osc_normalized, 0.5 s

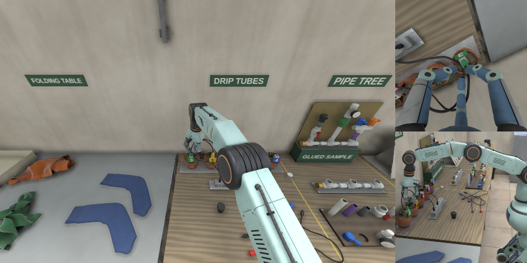R 666 233 1005, 10 10 -99, 83 54 14, 22, tips 0 -18 147, 16 9 147, -17 10 147. Base. Camera 61 211 1550, 82 0 -58, 0 -100 0

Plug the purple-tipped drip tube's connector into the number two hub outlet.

[-0.292, -0.450, 0.222, 0.201, 0.230, -0.446, 0.71, 0.000, 0.000, 0.000, 0.000, 0.000, 0.000, 0.007, -0.006, -0.002, 0.000, 0.000, 0.000]
